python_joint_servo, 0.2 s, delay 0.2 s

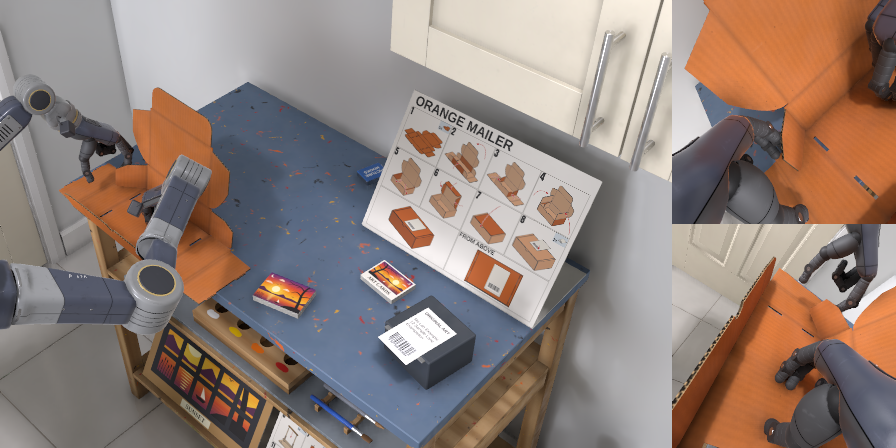R joints 22 68 -78 56 95 -64 -55, 579 -42 797, 0 0 -100, 18 98 0, 40, tips 14 19 124, 24 74 125, 6 74 125, -10 41 66, -22 39 59. L joints 17 44 -24 76 28 -84 -5, 603 159 832, -10 -9 -99, -95 31 7, 61, tips 15 -9 124, 23 -86 125, 6 -85 125, -10 -40 66, -22 -39 60. Torso joints 507. Base. Camera -202 -1172 2039, 56 48 -68, 65 -76 0
right.servo_j([0.388, 1.183, -1.355, 0.984, 1.650, -1.111, -0.962])
right.gripper.move(0.040)
right.move_thumb(0.014, 0.019, 0.124)
right.move_index(0.024, 0.074, 0.125)
right.move_middle(0.006, 0.074, 0.125)
right.move_ring(-0.010, 0.041, 0.066)
right.move_little(-0.022, 0.039, 0.059)
left.servo_j([0.295, 0.760, -0.423, 1.325, 0.495, -1.459, -0.080])
left.gripper.move(0.061)
left.move_thumb(0.015, -0.009, 0.124)
left.move_index(0.023, -0.086, 0.125)
left.move_middle(0.006, -0.085, 0.125)
left.move_ring(-0.010, -0.040, 0.066)
left.move_little(-0.022, -0.039, 0.060)
torso.move(0.507)
base.move(0.000, 0.000, 0.000)

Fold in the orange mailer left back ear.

right.servo_j([0.380, 1.172, -1.359, 0.963, 1.648, -1.108, -0.981])
right.gripper.move(0.039)
right.move_thumb(0.013, 0.021, 0.124)
right.move_middle(0.006, 0.076, 0.126)
right.move_little(-0.021, 0.039, 0.059)
left.servo_j([0.213, 0.603, -0.515, 1.507, 0.294, -1.344, 0.041])
left.gripper.move(0.060)
left.move_thumb(0.014, -0.009, 0.124)
left.move_index(0.024, -0.084, 0.125)
left.move_little(-0.021, -0.039, 0.060)
